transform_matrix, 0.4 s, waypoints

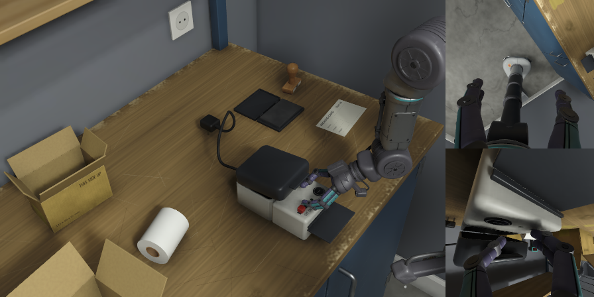R 311 -423 81, 81 -11 -58, 4 99 -13, 31, tips 0 -23 97, 8 18 96, -8 21 97. L 275 -19 350, 0 0 -100, 0 -100 0, 83, tips 0 50 96, 8 -49 97, -8 -49 97. Camera 482 213 794, -2 -74 -67, -100 8 -6
right matrix: -0.587 0.042 0.808 0.311 -0.082 0.990 -0.112 -0.423 -0.805 -0.132 -0.578 0.081; gripper: 0.031; thumb: 0.000 -0.023 0.097; index: 0.008 0.018 0.096; middle: -0.008 0.021 0.097
left matrix: 1.000 0.001 0.001 0.275 0.001 -1.000 0.000 -0.019 0.001 0.000 -1.000 0.350; gripper: 0.083; thumb: 0.000 0.050 0.096; index: 0.008 -0.049 0.097; middle: -0.008 -0.049 0.097

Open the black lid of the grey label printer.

right matrix: -0.595 0.021 0.804 0.312 -0.179 0.971 -0.158 -0.422 -0.784 -0.238 -0.574 0.082; gripper: 0.036; thumb: 0.000 -0.024 0.097; index: 0.008 0.025 0.098
left matrix: 1.000 0.001 0.001 0.276 0.001 -1.000 0.000 -0.019 0.001 0.000 -1.000 0.350
